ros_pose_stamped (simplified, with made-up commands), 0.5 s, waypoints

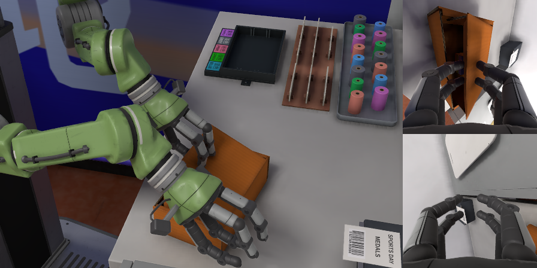R 620 -178 131, 82 -5 -57, -57 3 -82, 26, tips 18 -21 147, 18 21 146, -18 21 146, -18 -21 146. L 453 6 96, 67 -3 -74, 74 -3 67, 19, tips 18 18 145, 18 -17 145, -18 -17 145, -18 17 144. Base. Camera 795 -706 805, -33 70 -63, 91 42 -1
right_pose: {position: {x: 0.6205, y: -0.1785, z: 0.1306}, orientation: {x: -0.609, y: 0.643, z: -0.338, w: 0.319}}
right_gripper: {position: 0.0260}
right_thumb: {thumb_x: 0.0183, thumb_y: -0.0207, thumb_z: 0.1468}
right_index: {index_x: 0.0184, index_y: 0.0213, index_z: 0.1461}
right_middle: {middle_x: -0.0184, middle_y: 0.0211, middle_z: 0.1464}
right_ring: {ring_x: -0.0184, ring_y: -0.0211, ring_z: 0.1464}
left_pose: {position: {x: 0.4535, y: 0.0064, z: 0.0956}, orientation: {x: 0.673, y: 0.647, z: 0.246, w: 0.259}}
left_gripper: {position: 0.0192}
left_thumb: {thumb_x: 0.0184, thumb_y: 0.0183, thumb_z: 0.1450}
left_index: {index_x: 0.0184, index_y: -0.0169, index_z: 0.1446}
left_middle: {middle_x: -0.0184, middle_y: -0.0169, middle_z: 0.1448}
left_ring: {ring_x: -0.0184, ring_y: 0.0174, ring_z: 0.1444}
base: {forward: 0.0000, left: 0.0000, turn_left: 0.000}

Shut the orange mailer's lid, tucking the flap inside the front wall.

right_pose: {position: {x: 0.6209, y: -0.1784, z: 0.1304}, orientation: {x: -0.609, y: 0.643, z: -0.338, w: 0.319}}
right_thumb: {thumb_x: 0.0183, thumb_y: -0.0209, thumb_z: 0.1468}
right_index: {index_x: 0.0184, index_y: 0.0214, index_z: 0.1461}
right_middle: {middle_x: -0.0184, middle_y: 0.0212, middle_z: 0.1463}
right_ring: {ring_x: -0.0184, ring_y: -0.0212, ring_z: 0.1463}
left_pose: {position: {x: 0.4441, y: 0.0070, z: 0.0933}, orientation: {x: 0.704, y: 0.676, z: 0.150, w: 0.157}}
left_gripper: {position: 0.0243}
left_thumb: {thumb_x: 0.0184, thumb_y: 0.0205, thumb_z: 0.1443}
left_index: {index_x: 0.0184, index_y: -0.0196, index_z: 0.1444}
left_middle: {middle_x: -0.0184, middle_y: -0.0202, middle_z: 0.1447}
left_ring: {ring_x: -0.0184, ring_y: 0.0204, ring_z: 0.1442}
base: {forward: -0.0002, left: -0.0001, turn_left: 0.000}
